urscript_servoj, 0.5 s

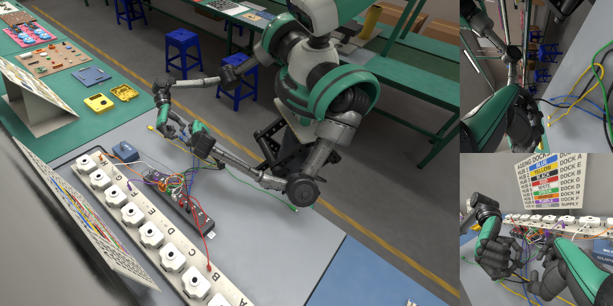R joints 45 16 -24 70 85 -85 -8, 511 -28 107, -57 53 -63, 68 73 0, 12, tips 17 28 106, 17 66 108, 7 43 74, -10 41 66, -22 39 60. L joints 34 27 -32 101 88 -72 -112, 478 -2 108, 52 -54 -66, 68 73 -7, 2, tips 18 -33 107, 19 -56 110, 7 -45 63, -10 -43 55, -22 -42 51. Torso joints 273. Base. Camera 561 689 796, -23 -63 -74, -96 28 6
servoj([0.7883, 0.2819, -0.4162, 1.2251, 1.4888, -1.4868, -0.1463]) # right
rq_move(224) # right
set_thumb([0.017, 0.028, 0.106]) # right
set_index([0.017, 0.066, 0.108]) # right
set_middle([0.007, 0.043, 0.074]) # right
set_ring([-0.010, 0.041, 0.066]) # right
set_little([-0.022, 0.039, 0.060]) # right
servoj([0.5953, 0.4791, -0.5539, 1.7583, 1.5309, -1.2496, -1.9562]) # left
rq_move(250) # left
set_thumb([0.018, -0.033, 0.107]) # left
set_index([0.019, -0.056, 0.110]) # left
set_middle([0.007, -0.045, 0.063]) # left
set_ring([-0.010, -0.043, 0.055]) # left
set_little([-0.022, -0.042, 0.051]) # left
set_torso([0.273])
set_base([0.000, 0.000, 0.0000])

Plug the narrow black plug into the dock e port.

servoj([0.8103, 0.2959, -0.4159, 1.2103, 1.4767, -1.4930, -0.1648]) # right
rq_move(220) # right
set_thumb([0.017, 0.027, 0.106]) # right
set_index([0.017, 0.067, 0.108]) # right
set_little([-0.021, 0.039, 0.059]) # right
servoj([0.6017, 0.4855, -0.5415, 1.7469, 1.5274, -1.2443, -1.9170]) # left
rq_move(255) # left
set_thumb([0.021, -0.056, 0.092]) # left
set_index([0.024, -0.032, 0.091]) # left
set_middle([0.007, -0.045, 0.062]) # left
set_ring([-0.010, -0.044, 0.055]) # left
set_base([0.000, 0.000, 0.0003])
